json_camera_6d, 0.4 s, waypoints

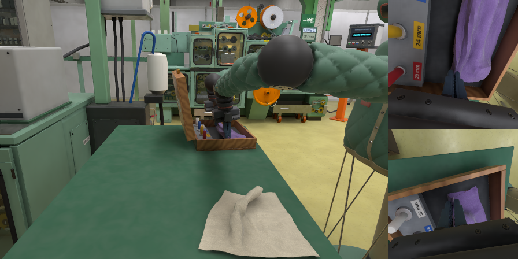R 119 -33 1314, 13 94 32, 98 -16 9, 7. L 147 27 1128, 12 94 32, 98 -16 9, 2. Base. Camera 414, 2 -95 -31
{"right": {"position": [0.119, -0.033, 1.314], "rotation": [-0.132, -0.303, 0.944, 0.983, -0.161, 0.086], "gripper": 0.007}, "left": {"position": [0.147, 0.027, 1.128], "rotation": [-0.136, -0.302, 0.944, 0.983, -0.156, 0.091], "gripper": 0.002}, "base": [0.000, 0.000, 0.000]}

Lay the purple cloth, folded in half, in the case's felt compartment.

{"right": {"position": [0.102, -0.013, 1.318], "rotation": [-0.132, -0.305, 0.943, 0.984, -0.157, 0.087], "gripper": 0.006}, "left": {"position": [0.130, 0.046, 1.132], "rotation": [-0.136, -0.301, 0.944, 0.983, -0.158, 0.091], "gripper": 0.002}, "base": [0.000, 0.000, 0.000]}
